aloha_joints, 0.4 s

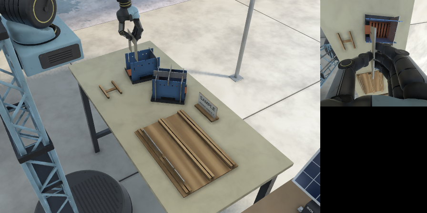R joints -32 46 -3 119 -12 10 53, 573 257 1148, 11 -3 -99, 97 -21 12, 0, tips 0 -12 174, 30 8 178, 0 8 177, -30 9 177. Torso joints 898. Camera -105 -1020 1940, 41 61 -67, 83 -56 0
[-0.551, 0.797, -0.058, 2.081, -0.205, 0.180, 0.928, 0.00, 0.000, -0.012, 0.174, 0.030, 0.008, 0.178, 0.000, 0.008, 0.177, -0.030, 0.009, 0.177, 0.898]

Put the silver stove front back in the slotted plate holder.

[-0.391, 0.721, -0.070, 2.233, -0.275, 0.096, 0.797, 0.00, 0.000, 0.010, 0.163, 0.030, -0.006, 0.172, 0.000, -0.005, 0.171, -0.030, -0.003, 0.171, 0.898]
